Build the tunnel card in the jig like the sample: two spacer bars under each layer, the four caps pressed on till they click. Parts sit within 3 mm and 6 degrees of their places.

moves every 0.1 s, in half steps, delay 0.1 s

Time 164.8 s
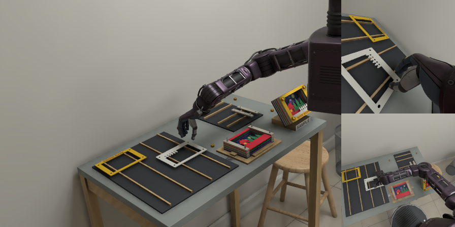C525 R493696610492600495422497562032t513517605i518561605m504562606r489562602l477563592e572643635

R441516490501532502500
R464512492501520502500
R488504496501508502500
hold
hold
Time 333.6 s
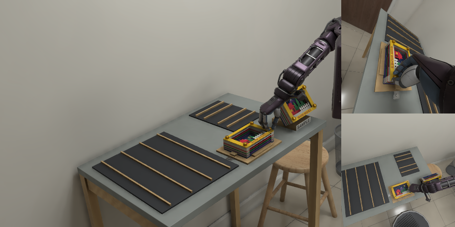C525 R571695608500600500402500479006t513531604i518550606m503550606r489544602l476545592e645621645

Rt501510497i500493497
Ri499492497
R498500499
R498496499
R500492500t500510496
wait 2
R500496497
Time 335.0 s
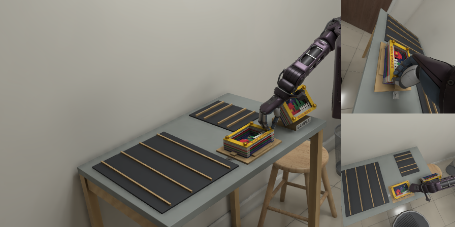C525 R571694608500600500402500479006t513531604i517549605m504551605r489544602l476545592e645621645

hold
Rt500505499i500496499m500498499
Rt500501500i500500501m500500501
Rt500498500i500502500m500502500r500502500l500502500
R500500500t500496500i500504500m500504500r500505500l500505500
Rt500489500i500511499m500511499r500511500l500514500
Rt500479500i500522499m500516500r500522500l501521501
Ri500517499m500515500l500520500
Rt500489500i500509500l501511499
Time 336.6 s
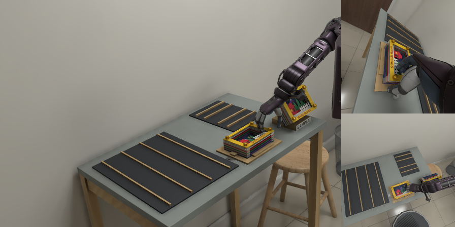C525 R571694609500600500402500480050t513508605i517571606m503570605r489571602l477572592e645621645

R500458497e512476502
R500428497e516464500
R498406499e526456500
R500400497
R500408497
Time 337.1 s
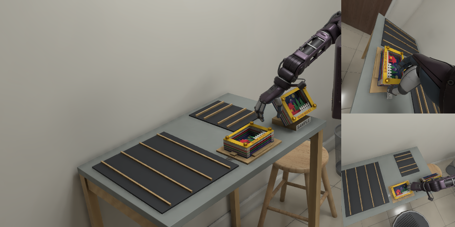C525 R571681609500600500402500480050t513508605i517571606m503571605r489571602l477572592e649614645

R500434497
R498470499
R498492499
hold
hold
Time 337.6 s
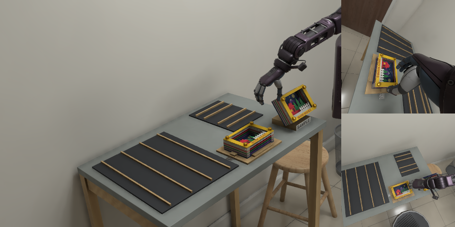C525 R571667609500600500402500480050t513508605i517571606m503571605r489571602l477572592e652610644

hold
hold
hold
hold
hold
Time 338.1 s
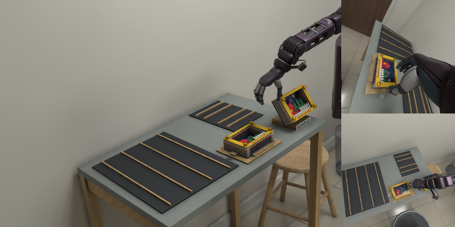C525 R571667609500600500402500480050t513508605i517571606m503571605r489571602l477572592e652610644

hold
hold
hold
hold
hold
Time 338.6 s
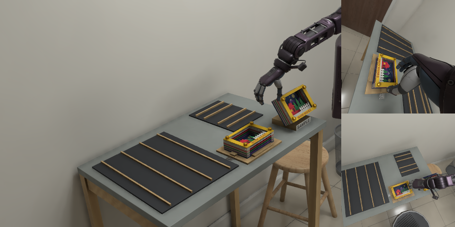C525 R571667609500600500402500480050t513508605i517571606m503571605r489571602l477572592e652610644

done
